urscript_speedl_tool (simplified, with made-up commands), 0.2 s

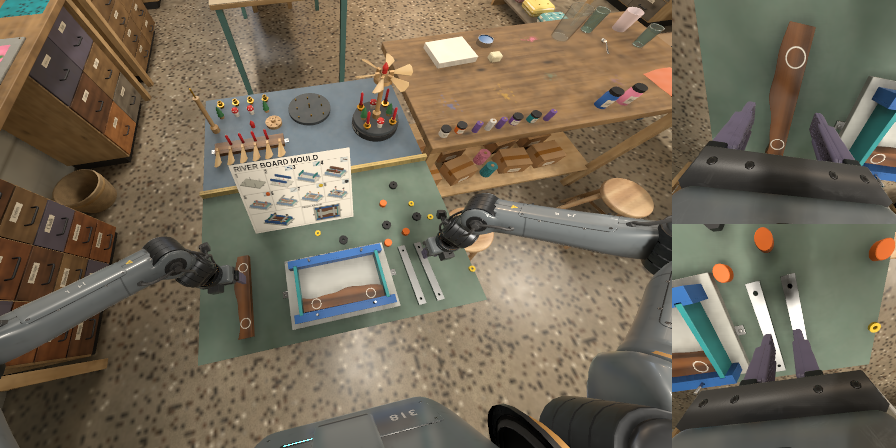R 326 755 211, 0 100 0, 98 0 20, 26. L -352 764 113, 0 100 0, 98 0 20, 75. Base. Head -12 67. Camera 1707, 0 92 39, 100 0 0

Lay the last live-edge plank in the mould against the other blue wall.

right: speedl(in_tool([0.000, 0.000, 0.000, 0.00, 0.00, 0.00]), a=5)
right: rq_move(184)
left: speedl(in_tool([-0.002, -0.001, 0.015, 0.00, 0.00, 0.00]), a=5)
left: rq_move(53)
set_base([0.000, 0.000, 0.00])
set_head([0.00, 0.00])
